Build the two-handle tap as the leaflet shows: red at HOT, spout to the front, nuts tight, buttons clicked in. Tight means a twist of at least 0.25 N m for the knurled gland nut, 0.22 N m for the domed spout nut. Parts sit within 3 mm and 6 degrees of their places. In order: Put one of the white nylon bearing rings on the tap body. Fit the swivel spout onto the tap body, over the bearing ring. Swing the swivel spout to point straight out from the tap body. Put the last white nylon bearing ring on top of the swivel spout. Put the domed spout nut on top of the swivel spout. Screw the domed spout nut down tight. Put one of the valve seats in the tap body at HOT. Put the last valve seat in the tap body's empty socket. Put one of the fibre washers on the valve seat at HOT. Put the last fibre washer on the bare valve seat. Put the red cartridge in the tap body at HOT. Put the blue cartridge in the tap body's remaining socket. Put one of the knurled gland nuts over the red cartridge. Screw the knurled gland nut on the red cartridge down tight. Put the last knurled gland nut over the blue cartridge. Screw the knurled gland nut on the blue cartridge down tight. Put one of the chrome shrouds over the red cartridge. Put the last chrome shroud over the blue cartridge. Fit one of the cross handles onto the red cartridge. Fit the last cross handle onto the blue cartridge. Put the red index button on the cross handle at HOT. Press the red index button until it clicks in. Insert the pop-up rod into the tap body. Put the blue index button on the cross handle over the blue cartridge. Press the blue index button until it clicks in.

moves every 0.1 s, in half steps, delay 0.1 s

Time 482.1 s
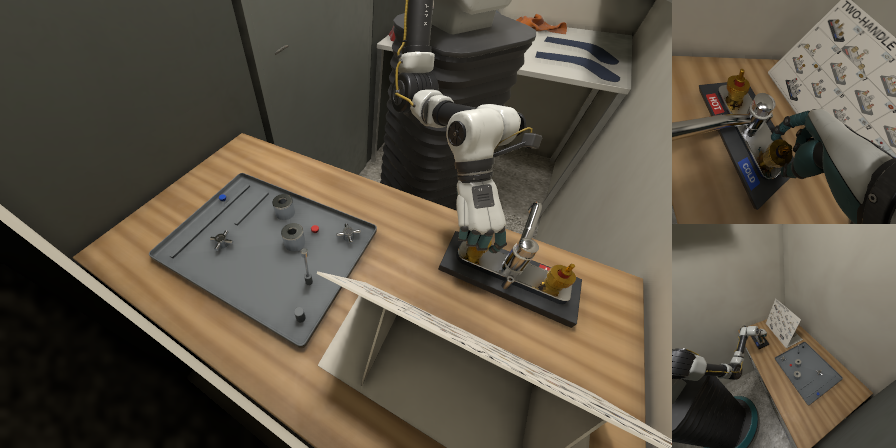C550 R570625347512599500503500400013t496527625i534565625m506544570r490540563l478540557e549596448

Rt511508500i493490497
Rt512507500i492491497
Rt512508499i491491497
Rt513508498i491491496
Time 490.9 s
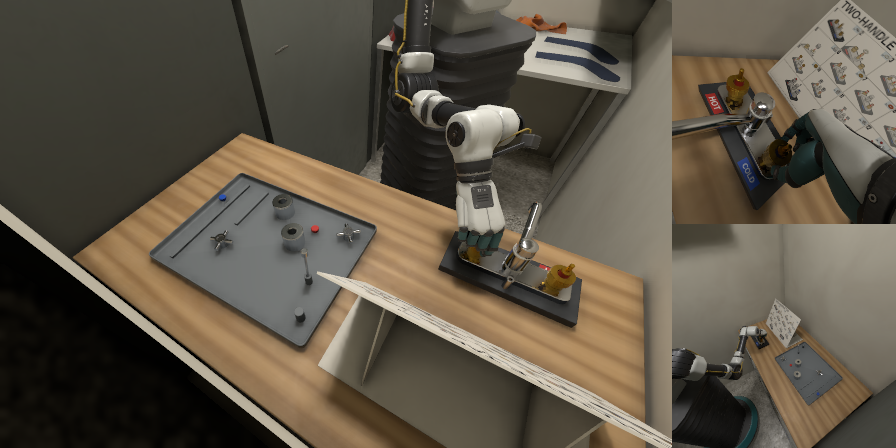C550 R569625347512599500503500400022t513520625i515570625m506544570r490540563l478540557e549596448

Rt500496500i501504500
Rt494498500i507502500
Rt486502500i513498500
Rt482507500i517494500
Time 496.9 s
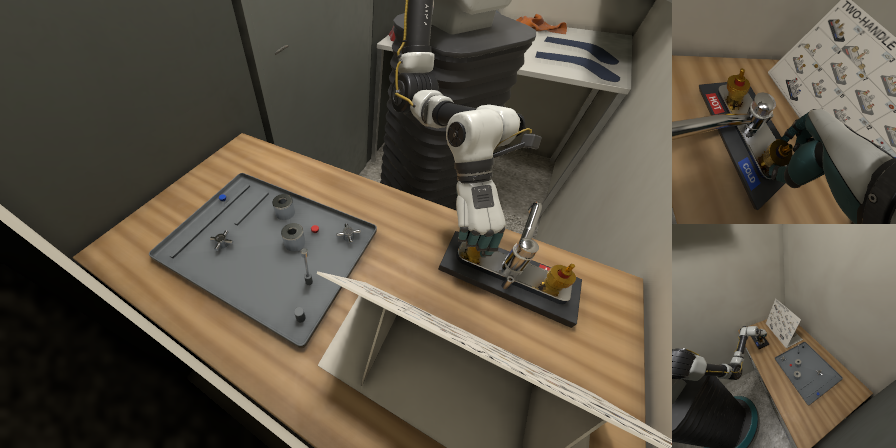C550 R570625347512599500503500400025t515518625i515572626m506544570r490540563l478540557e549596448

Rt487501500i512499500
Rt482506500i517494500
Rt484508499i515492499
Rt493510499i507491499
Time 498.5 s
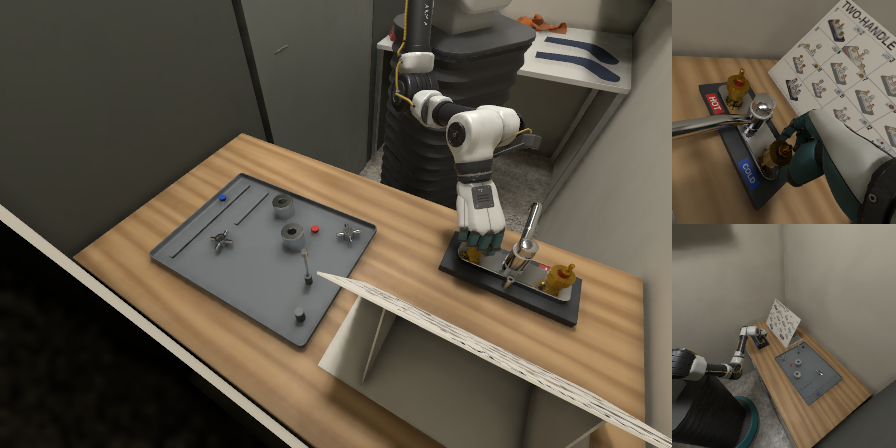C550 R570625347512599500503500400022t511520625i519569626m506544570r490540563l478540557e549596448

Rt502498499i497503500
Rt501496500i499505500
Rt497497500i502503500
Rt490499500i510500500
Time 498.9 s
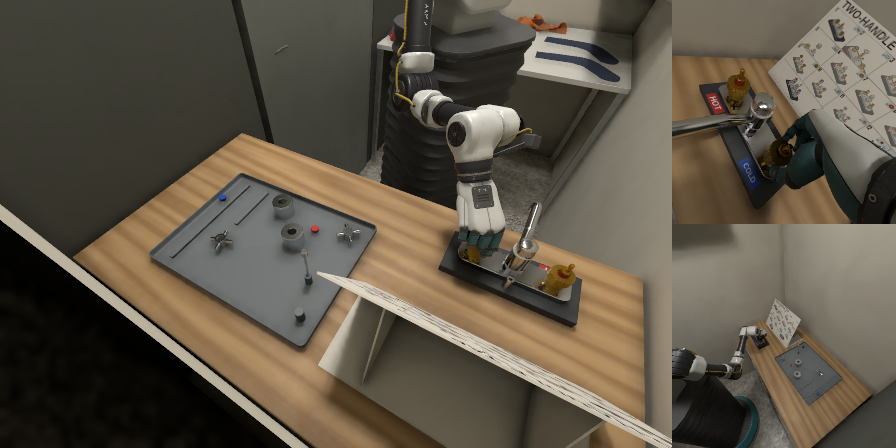C550 R570625347512599500503500400026t515518624i515573626m506544570r490540563l478540557e550596448

Rt484504500i516496500
Rt483508500i517492500
Rt489509500i510492500
Rt499511500i501490499
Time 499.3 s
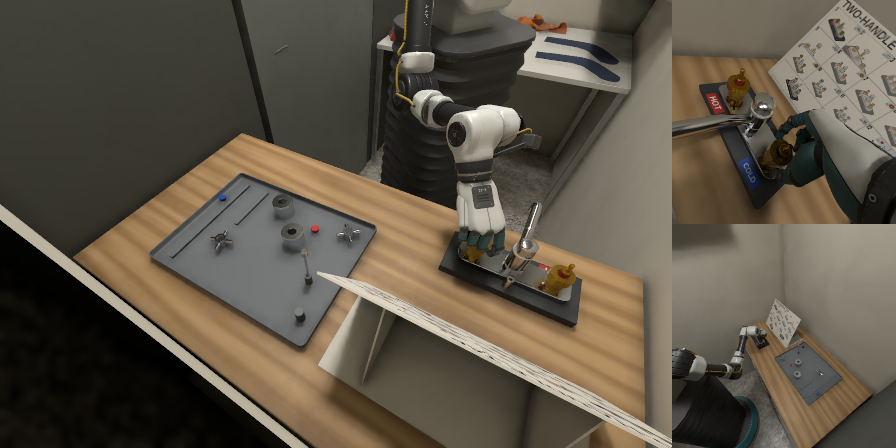C550 R570625347512599501503500400021t497520625i533569626m506544570r490540563l478540557e550596448

Rt507513499i494488497
Rt509513499i492487496
Rt510508500i493489497
R501496502t511508500i493490497
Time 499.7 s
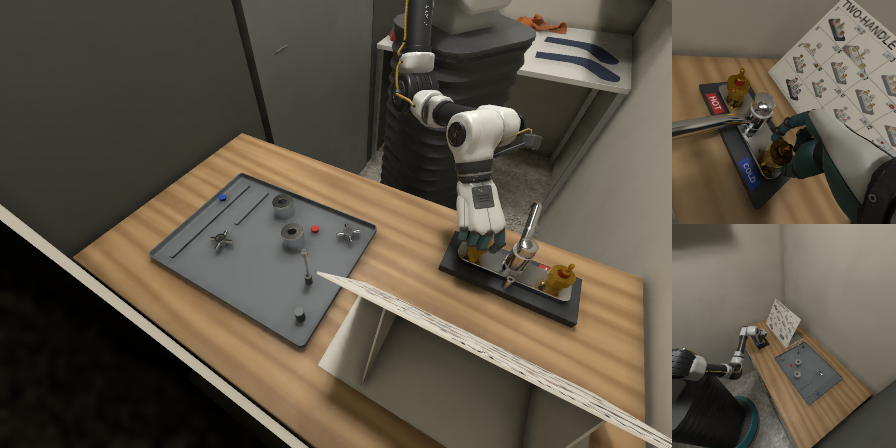C550 R570625347512599501503500400012t497527624i533564625m506544570r490540563l478540557e550596448

Rt512508500i492491497
Rt513508499i491491497
Rt514509498i491491496
Rt514510497i491490496
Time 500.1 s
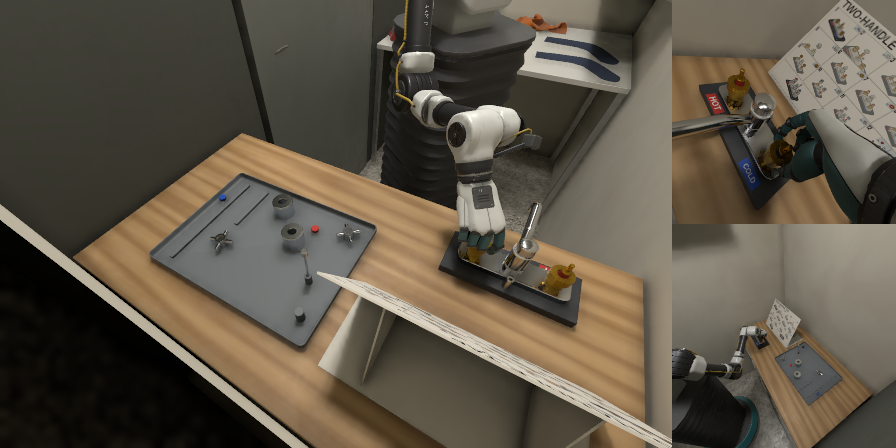C550 R570625347512599500503500400017t501523625i528567626m506544570r490540563l478540557e550596448

Rt513512497i492489496
Rt512514497i494488497
hold
Rt503500499i498502500
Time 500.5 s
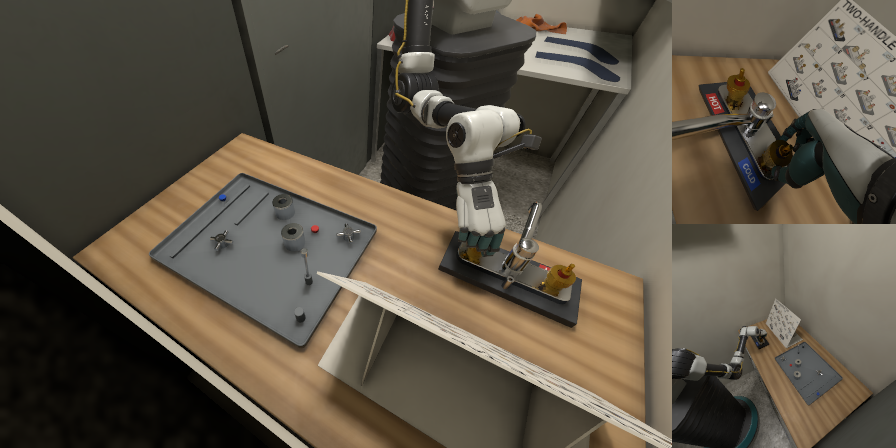C550 R570625347512599500503500400023t512519625i517570625m506544570r490540563l478540557e549596448

Rt501497499i499505500
Rt500497500i501505500
Rt494498500i507502500
Rt486502500i514498500
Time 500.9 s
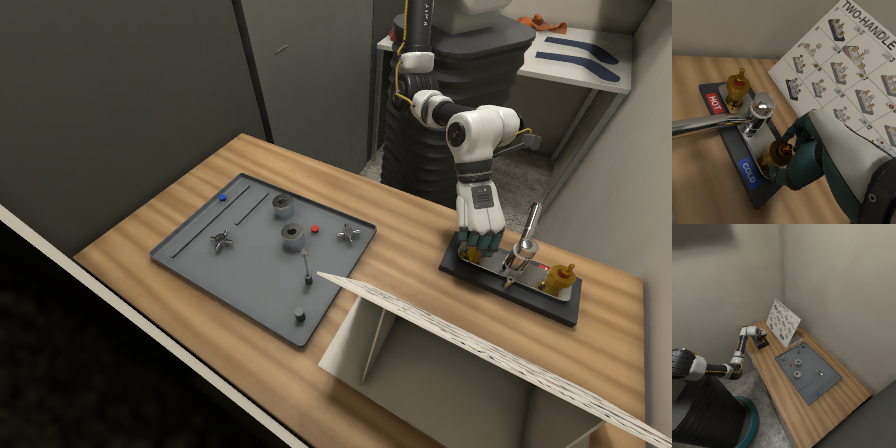C550 R570625347512599500503500400028t515516624i515574625m506544570r490540563l478540557e549596448

Rt482507500i517493500
Rt486509500i513491500
Rt495510500i505491499
Rt504512500i496489498
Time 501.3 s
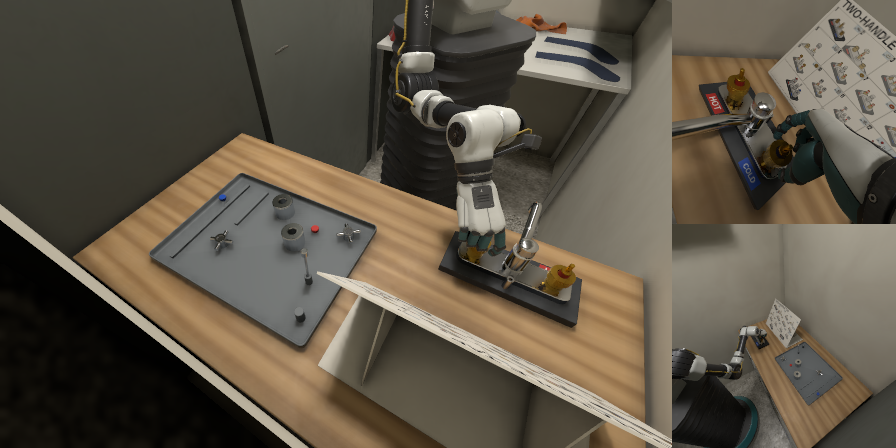C550 R570625347512599500503500400021t497521625i534569625m506544570r490540563l478540557e550596448

Rt509514499i492487497
Rt511509500i493489498
Ri493490498
Rt512507500i493491497
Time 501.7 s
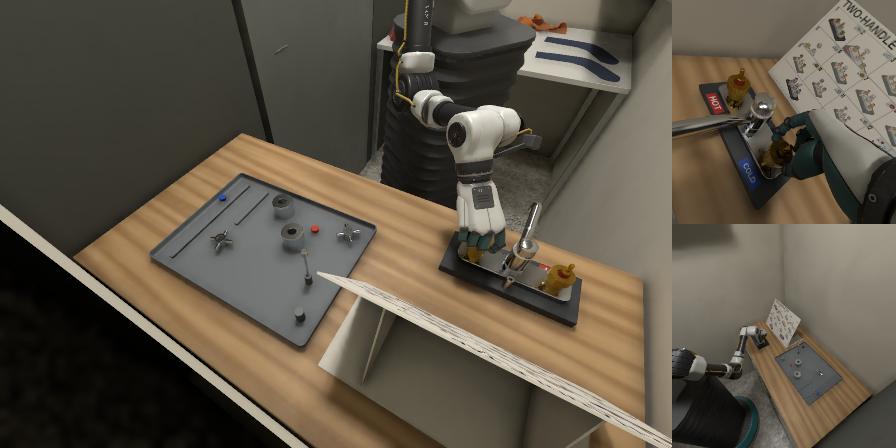C550 R570625347512599501503500400011t497528624i532564625m506544570r490540563l478540557e550596448

Rt512508499i492491496
Rt513508498i491491496
Rt514509498i491491497
R501496504t513511498i491490497
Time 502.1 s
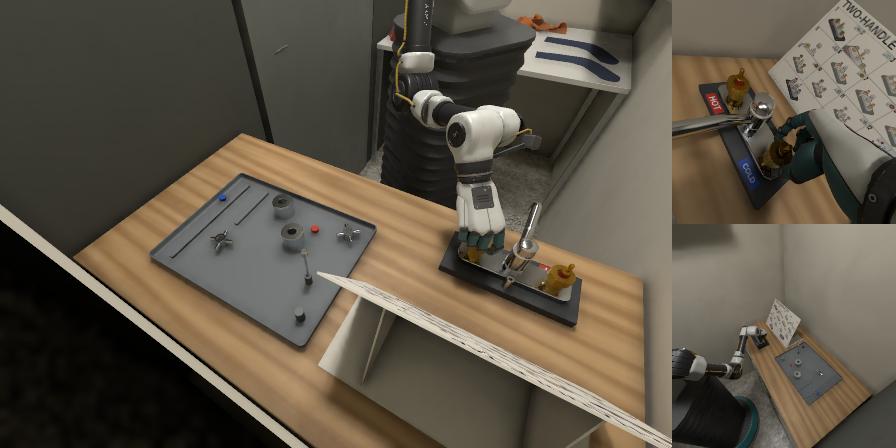C550 R570625347512599500503500400019t504522625i526568625m506544570r490540563l478540557e549596448

Rt512512497i493489497
Rt511514497i495488497
Rt504500499i496501500
Rt502497499i499504500
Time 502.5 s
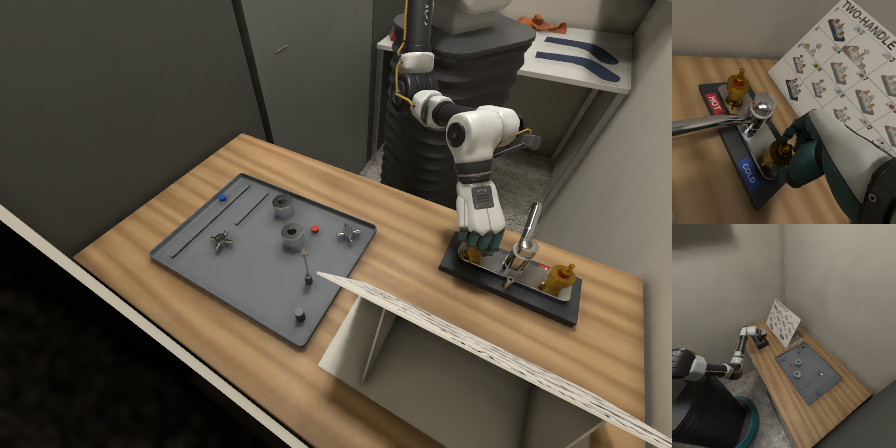C550 R570625347512599500503500400022t513519625i516570625m506544570r490540563l478540557e549596448

Rt501496500i500505500
Rt496497500i504503500
Rt489500500i511500500
Rt483505500i517495500
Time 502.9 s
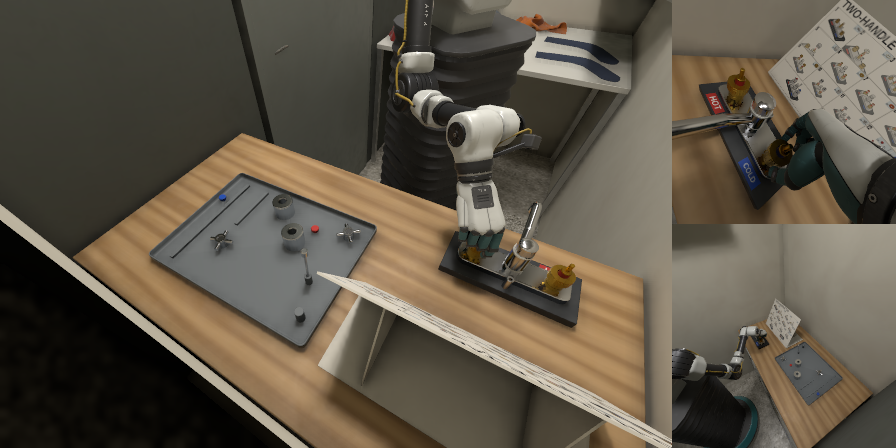C550 R570625347512599500503500400029t513515624i517575625m506544570r490540563l478540557e549596448

Rt483508500i516492500
Rt491510500i509491500
Rt501512500i500489499
Rt508514500i493487498
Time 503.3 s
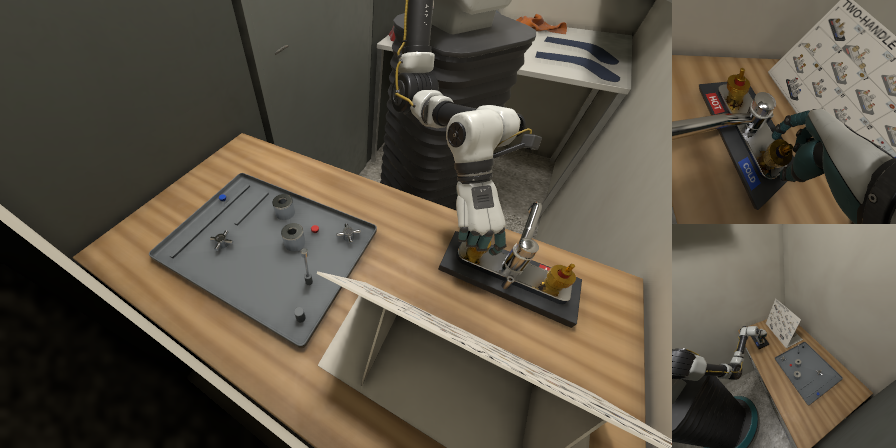C550 R570625347512599500503500400018t495522625i535567625m506544570r490540563l478540557e550596448

Rt509513500i492487497
Rt511508500i492490497
Rt512508500
Rt513508499i492491496
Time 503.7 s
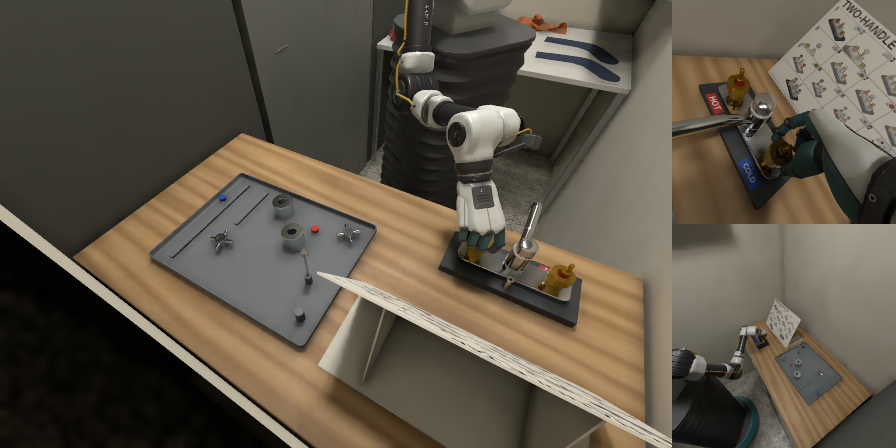C550 R570625347512599500503500400013t498526625i532565626m506544570r490540563l478540557e550596448

Rt513509498i491491496
Rt514509498i490490496
Rt514510498i491490497
Rt513512498i492489497
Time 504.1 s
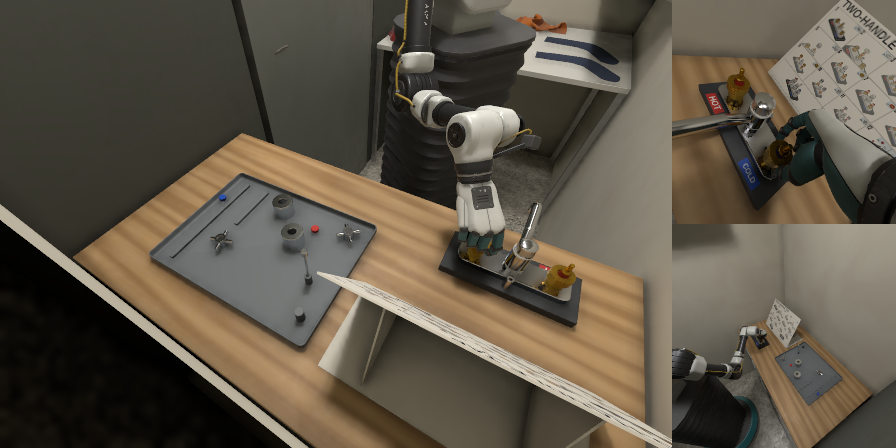C550 R570625347512599500503500400020t505521625i524569625m506544570r490540563l478540557e549596448

Rt512513497i494488497
Rt510514497
Rt504498499i498502500
Rt501496500i499505500
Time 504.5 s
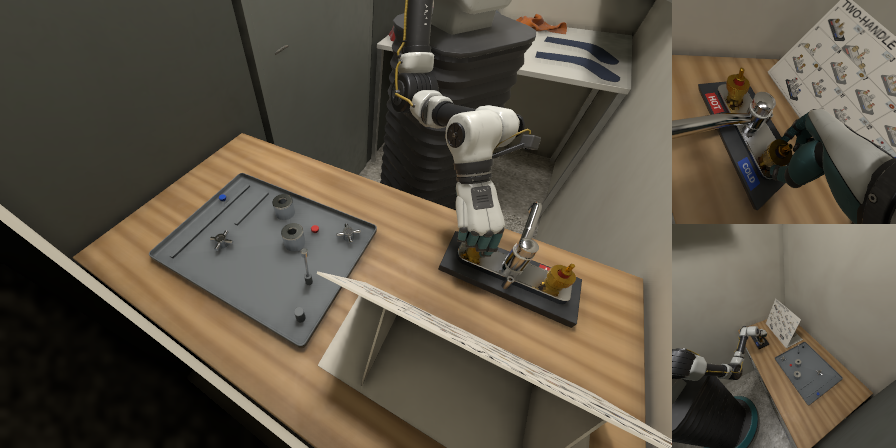C550 R569625347512599500503500400023t514519625i515570625m506544570r490540563l478540557e549596448

R503496503t499496500i502504500
Rt492499500i508501500
Rt485503500i515497500
Rt482507500i517493500
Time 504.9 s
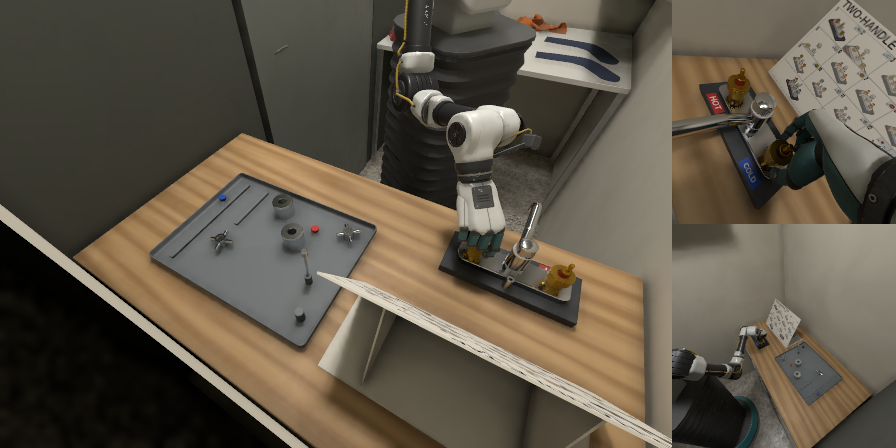C550 R570625347512599500503500400028t510516625i520574625m506544570r490540563l478540557e550596448

Rt487509500i512492500
Rt497511500i503490499
Rt506513500i495488498
Rt510514499i493487497
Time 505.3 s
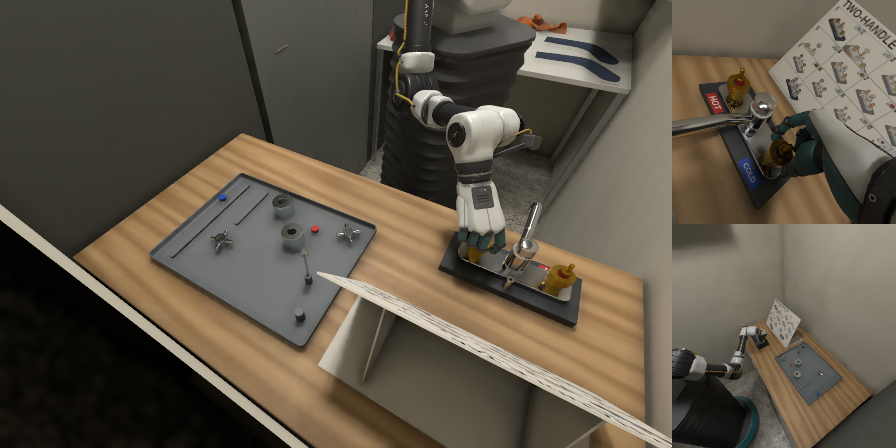C550 R570625347512599500503500400013t496526625i534565625m506544570r490540563l478540557e550596448

Rt511508500i493490498
Rt511507500i493490497
Rt512507500i492491497
Rt513508499i492491497
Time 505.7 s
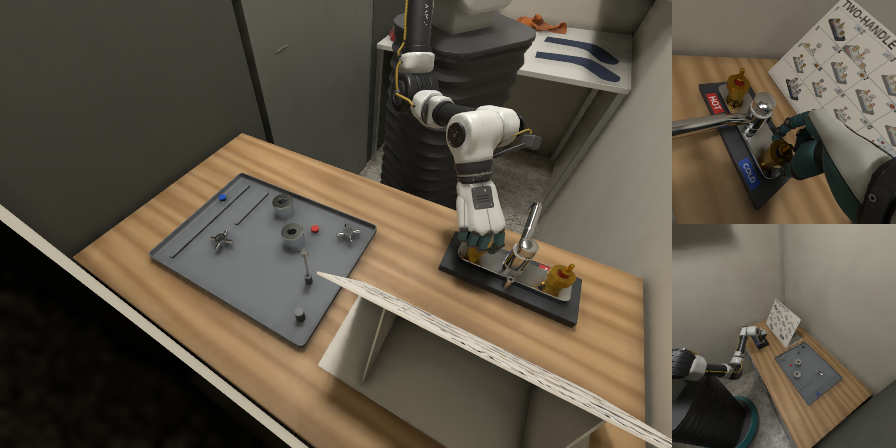C550 R570625347512599500503500400014t499525625i531565626m506544570r490540563l478540557e549596448

Rt513508498i491491496
Rt514510497i491490496
Rt514511497i492490496
Rt512512497i493489497
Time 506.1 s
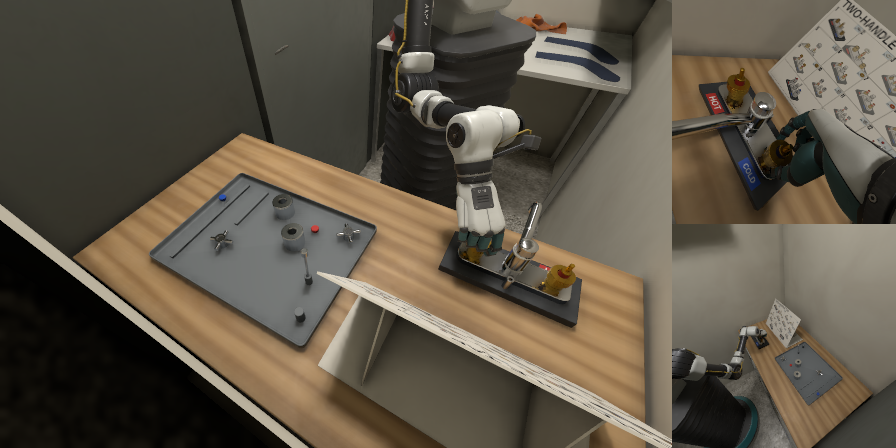C550 R570625347512599500503500400021t507521625i522569625m506544570r490540563l478540557e549596448

Rt510514497
Rt503499500i496501500
Rt501496500i498504500
Rt500496500i500505500
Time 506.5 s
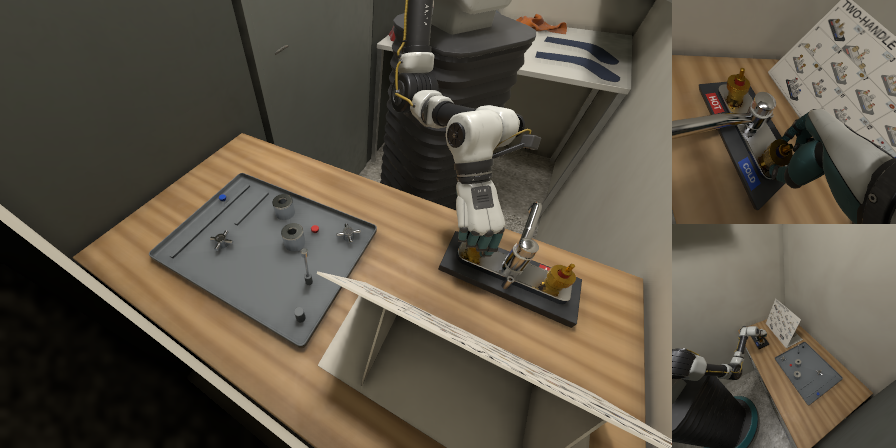C550 R570625347512599500503500400025t515518625i515572625m506544570r490540563l478540557e549596448

Rt495498500i506503500
Rt488501500i513499500
Rt482506500i517494500
Rt484508500i515492500
